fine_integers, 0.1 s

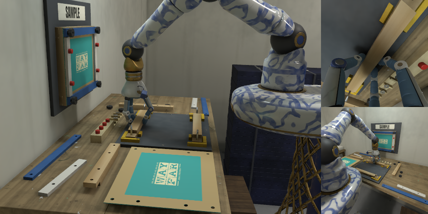R 567 55 33, -4 -2 -100, 100 3 -4, 28, tips 0 -32 147, 12 9 145, -17 9 144. Base. Camera 360 1117 384, 11 -96 -27, -99 -12 3
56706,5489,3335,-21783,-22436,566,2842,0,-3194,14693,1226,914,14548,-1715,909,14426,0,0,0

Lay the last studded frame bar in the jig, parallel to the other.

56715,5445,3155,-21782,-22435,563,1319,0,-2544,14493,1126,564,14398,-1764,708,14425,-2,6,2
